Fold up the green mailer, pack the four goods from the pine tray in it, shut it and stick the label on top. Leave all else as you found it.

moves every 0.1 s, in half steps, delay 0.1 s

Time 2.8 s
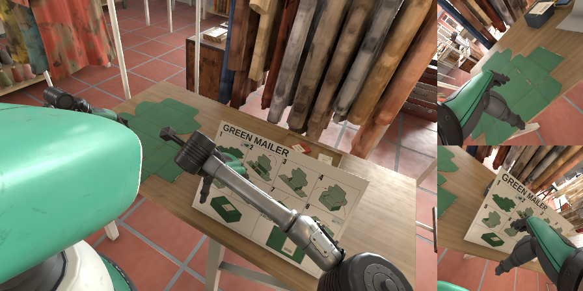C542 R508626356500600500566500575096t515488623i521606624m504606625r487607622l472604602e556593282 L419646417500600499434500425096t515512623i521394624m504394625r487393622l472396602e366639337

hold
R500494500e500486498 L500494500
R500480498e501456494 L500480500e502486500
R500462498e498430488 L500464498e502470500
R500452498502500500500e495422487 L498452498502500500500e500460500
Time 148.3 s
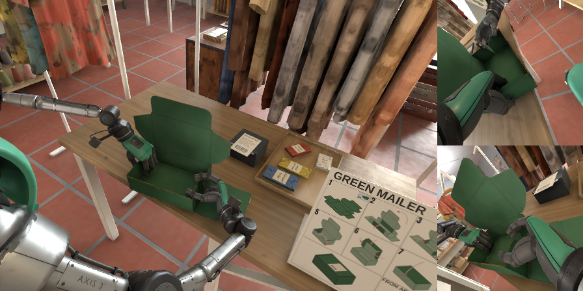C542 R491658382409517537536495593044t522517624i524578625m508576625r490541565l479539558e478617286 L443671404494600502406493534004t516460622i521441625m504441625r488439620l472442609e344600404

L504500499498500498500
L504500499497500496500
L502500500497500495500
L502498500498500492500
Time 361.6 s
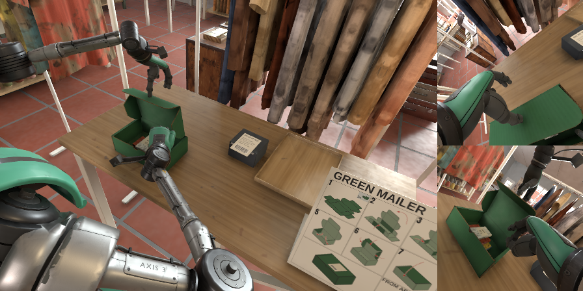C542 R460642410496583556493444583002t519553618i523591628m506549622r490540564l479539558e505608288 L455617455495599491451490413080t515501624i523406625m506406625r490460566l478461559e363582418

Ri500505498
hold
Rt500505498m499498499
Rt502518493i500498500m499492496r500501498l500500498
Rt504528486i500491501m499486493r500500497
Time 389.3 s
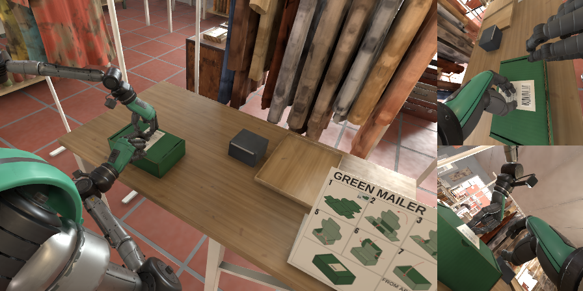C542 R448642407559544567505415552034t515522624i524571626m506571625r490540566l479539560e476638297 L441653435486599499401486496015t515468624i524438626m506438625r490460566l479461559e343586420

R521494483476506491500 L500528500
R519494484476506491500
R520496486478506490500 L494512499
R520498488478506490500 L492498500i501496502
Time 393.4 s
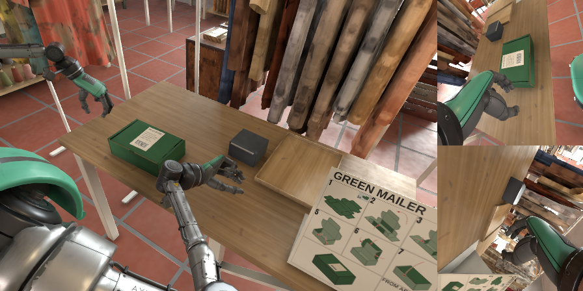C542 R526640369593533483510519598034t515522624i524572626m506571625r490540566l479539560e505606275 L398636443486599499401486496040t515481625i524426625m506426625r490460566l479461559e306579409

R597502458467508486500e512466489
R597502458467508486500
R597502458467508486500
R588502461471508488500
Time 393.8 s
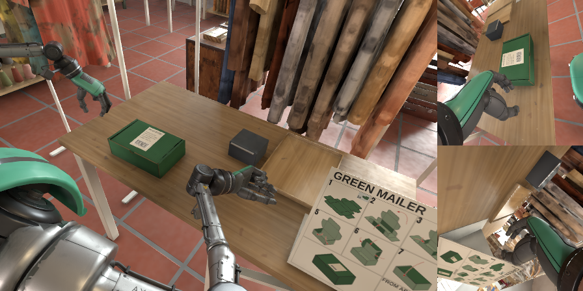C542 R545640361594519472519539590034t515522624i524572626m506571625r490540566l479539560e507600272 L398636443486599499401486497040t515481625i524426625m506426625r490460566l479461559e305579408

R554500475482504493500
hold
R500498500500500500500
R498500500
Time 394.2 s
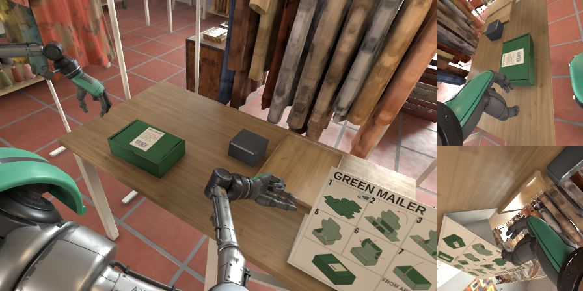C542 R558640355594510467524550583034t515522624i524572626m506571625r490540566l479539560e507598271 L398636443486599499401486497040t515481625i524426625m506426625r490460566l479461559e305579408

R504500499
R527500490
R549500480
R552500475 L500498498
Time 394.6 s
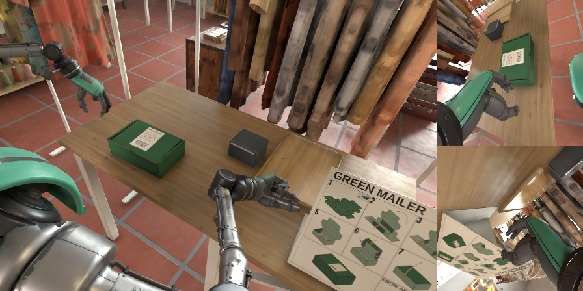C542 R562640354594510467524550583034t515522624i524572626m506571625r490540566l479539560e508598271 L397636443486599499401486497040t515481625i524426625m506426625r490460566l479461559e305579408

R546498476
R540498475
R536498476
R521500485
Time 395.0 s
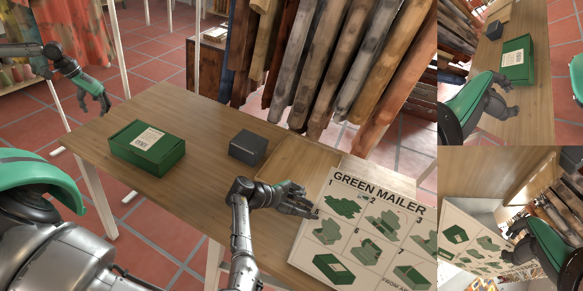C542 R572640349594510467524550583034t515522624i524572626m506571625r490540566l479539560e508594268 L397636443486599499401486497040t515481625i524426625m506426625r490460566l479461559e305579408

R509500494
hold
Rt500502500i500497500m500498500
Rt500505500i500494500m500496500
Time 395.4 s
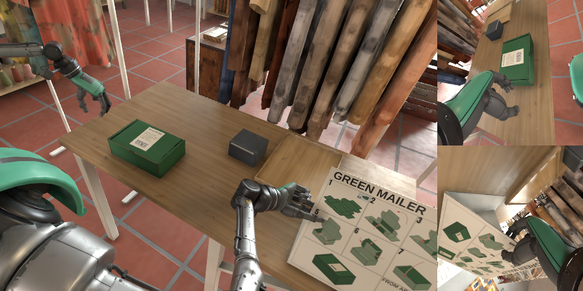C542 R574640348594510467524550583034t515522624i524571626m506571625r490540566l479539560e508593267 L397636443486599499401486497040t515481625i524426625m506426625r490460566l479461559e305579408

Ri500494500m500496500 L500500500
Rt500504500i500494500m500496500
Rt500504500i500494500m500496500
Ri500494500m500496500
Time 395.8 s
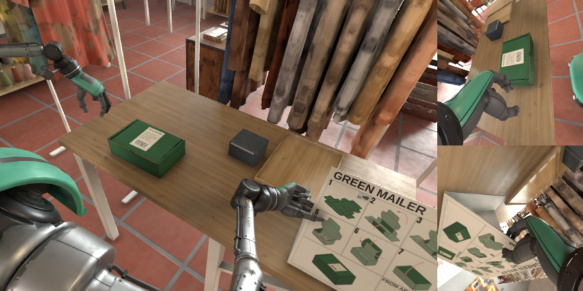C542 R574640348594510467524550583023t515527624i524564626m506566625r490540566l479539560e508593267 L397636443486599499401486497040t515481625i524426625m506426625r490460566l479461559e305579408

Rt500504500i500494499m500496500
Rt500504500i500494499m500496500
Rt500504500i500495500m500496500
Rt500504500i500496500m500495500
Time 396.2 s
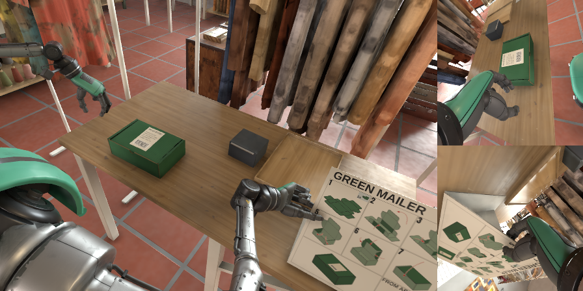C542 R574640348594510467524550583012t515532624i524556625m506561625r490540566l479539560e508593267 L397636443486599499401486497040t515481625i524426625m506426625r490460566l479461559e305579408

Rt499504500i500496500m500495500
Rt499504500m500495500
Rt500504500i499500500m500495500
Rt500505500i500501500m500495500
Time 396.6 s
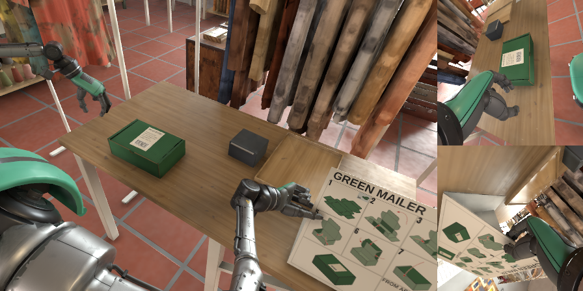C542 R574640348594510467524550583003t515536624i524553626m506556625r490540566l479539560e508593267 L398636443486599499401486497040t515481625i524426625m506426625r490460566l479461559e305579408

Rt500502499i499498499m500500499
Rt501507497i499494498m499498498r500501498l500501498
Rt501512495i498492497m499495496r500500497l500500497
Rt501513495
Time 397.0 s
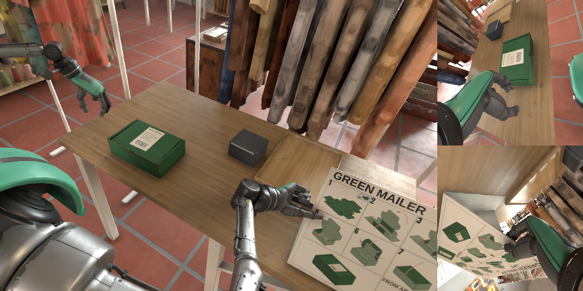C542 R574640348594510467524550583000t515538624i524553625m506553624r490540565l479539559e508593267 L398636443486599499401486497040t515481625i524426625m506426625r490460566l479461559e305579408

Rm500495498r500500497l501500497
Rr500500497
Rl501501498
Rr500500497l500500498
hold
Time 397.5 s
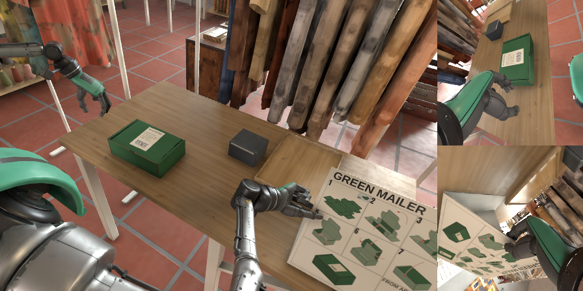C542 R574640348594510467524550583000t515539624i523553625m506553624r491540560l479540554e508593267 L398636443486599499401486497040t515481625i524426625m506426625r490460566l479461559e305579408

Rr499501497l500500498
hold
hold
Rr500501499l500501499
hold
hold
Rr500501499l500501499
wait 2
R496500503
R487500509
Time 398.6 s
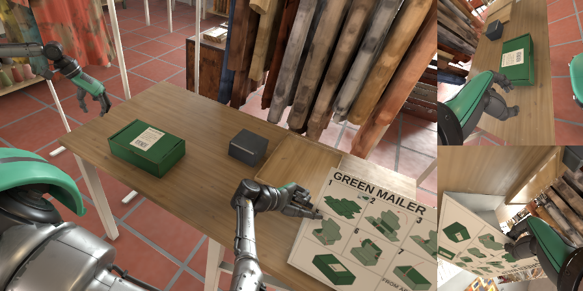C542 R574640348594510467524550583000t515539624i523553625m506553624r490542556l478542551e508593267 L398636443486599499401486497040t515481625i524426625m506426625r490460566l479461559e305579408

R477500515
R466500521
R456500525
R447500531
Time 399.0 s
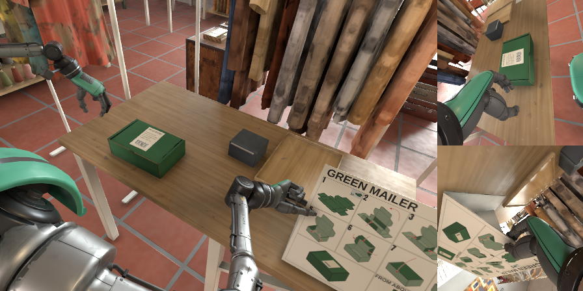C542 R569640350594510467524550583000t515539624i523552625m506553624r490542556l478542551e508595268 L398636443486599499401486497040t515481625i524426625m506426625r490460566l479461559e305579408

R442500536
R437500542
R437500540
R437500540e497526537
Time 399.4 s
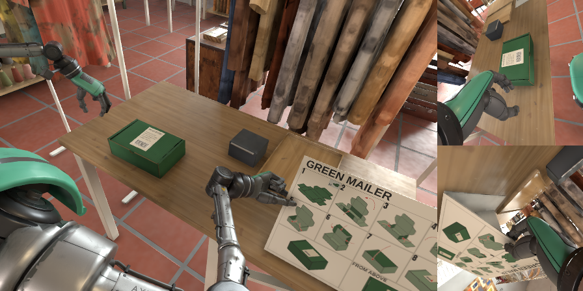C542 R557640358594510467524550583000t515539624i523552625m506553624r490542556l478542551e507600273 L397636443486599499401486497040t515481625i524426625m506426625r490460566l479461559e305579408

R437500540
R437502540
R439502539
R437502540
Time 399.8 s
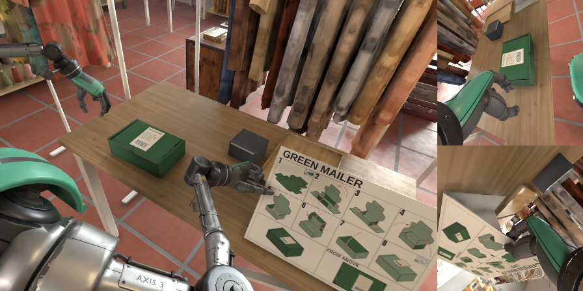C542 R545640365594510467524550583000t515539624i523552625m506553624r490542556l478542551e506607282 L398636443486599499401486497040t515481625i524426625m506426625r490460566l479461559e305579408

R437502540
R437502540
R437502540
R437502540
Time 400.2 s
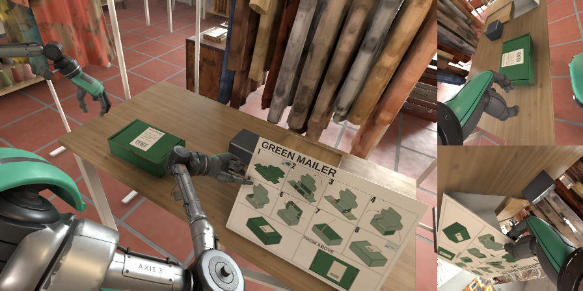C542 R529640375594510467524550583000t514539624i523552625m506552624r490542556l478542551e502614292 L397636443486599499401486497040t515481625i524426625m506426625r490460566l479461559e305579408

R437502542
R437502542e477518556
R439502539 Le502492502
R446502534
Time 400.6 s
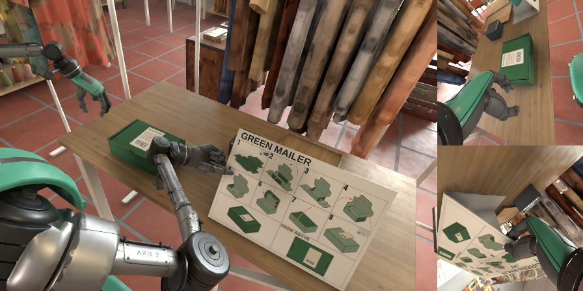C542 R515640383594510467524550583000t514539624i523552625m506552624r490542556l478542551e497619303 L397636443486599499401486497040t515481625i524426625m506426625r490460566l479461559e305579408

R455502528
R464502524
R471502518
R484502509
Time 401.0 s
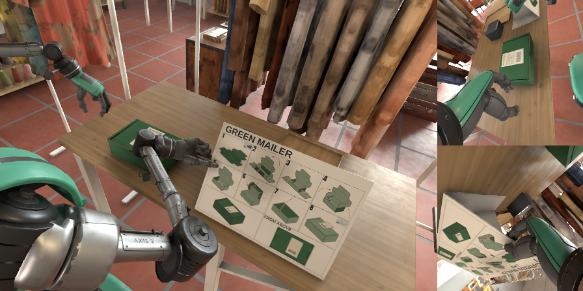C542 R505640389594510467524550583000t514539624i523552625m506552624r490542556l478542551e492621312 L397636443486599499401486497040t515481625i524426625m506426625r490460566l479461559e305578408

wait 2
Rt501509497i499495498m500498499r500501500
Rt500503499i500498499m500499499
Rt500499500i500501500m500501500r500499500
Rt500499500i500502500m500501500r500499500
Rt500499500i500502500m500502500
Rt500498500i500503500m500503500
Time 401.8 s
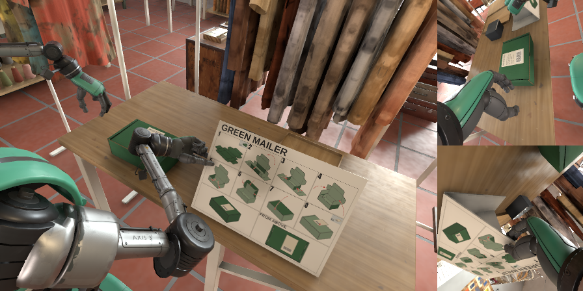C542 R503640391594510467524550583002t514536624i523554625m506553624r490542556l478542551e491622314 L397636443486599499401486497040t515481625i524426625m506426625r490460566l479461559e305578408

Rt501495500i500507500m500507500r500500501l500499501
Rt501489500i500512500m500512501r500498503
Rt501492500r500499506l501498505
Rr500499504l501499504
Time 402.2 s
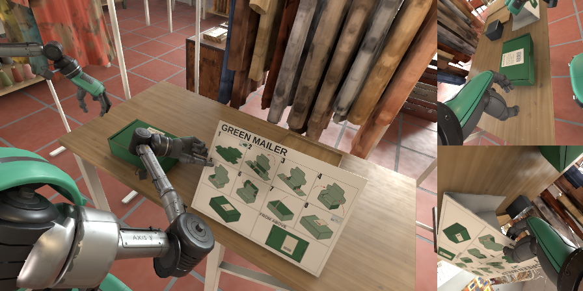C542 R503641391594510467524550583015t515531624i523561625m506561624r490541557l478541552e491622314 L397636443486599499401486497040t515481625i524426625m506426625r490460566l479461559e305578408

Rm500502500r500500503
Rm500501500r500500502l500500502
hold
Rr500500502l500500502
Rr500500502l500500502
hold
Rr500500502l500500501
